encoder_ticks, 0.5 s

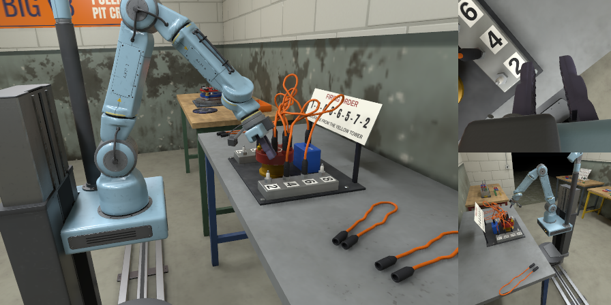R joints 0 12 -17 127 -49 18 47, 491 -164 1011, 40 -37 -84, -49 -86 15, 24. Torso joints 488. Base. Camera 195 -924 1297, 21 92 -33, 97 -23 -3
2042,2189,1852,3488,1491,2258,2583,24,488,0,0,2048

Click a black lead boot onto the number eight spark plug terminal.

2319,2305,2037,3312,1654,2456,2039,29,488,0,0,2048
